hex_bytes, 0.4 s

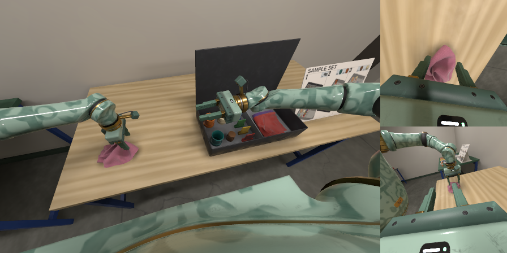R 37 332 291, -97 9 -21, -21 1 98, 40. L -284 500 273, 0 100 0, 22 0 -98, 62. Base. Head -14 55. Camera 603, 0 82 57, 100 0 0

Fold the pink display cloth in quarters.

800800800800800800A1C83180C94A80C7F280F6FB800800800800800
